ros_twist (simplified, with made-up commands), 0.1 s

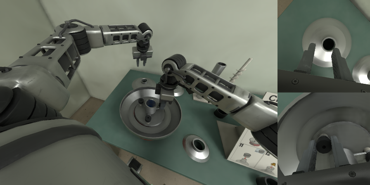R 402 113 133, -1 0 -100, -92 -39 0, 28. L 584 363 191, 25 24 -94, 70 -71 1, 32. Base. Head 35 45. Camera 106 46 495, 58 41 -71, 57 -82 0

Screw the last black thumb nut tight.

right_twist: {linear: {x: 0.002, y: 0.002, z: 0.003}, angular: {x: 0.00, y: 0.01, z: -0.61}}
right_gripper: {position: 0.000}
left_twist: {linear: {x: 0.000, y: 0.000, z: 0.000}, angular: {x: 0.00, y: 0.00, z: 0.00}}
left_gripper: {position: 0.032}
cmd_vel: {linear: {x: 0.000, y: 0.000}, angular: {z: 0.00}}
head: {pan: 0.00, tilt: 0.00}
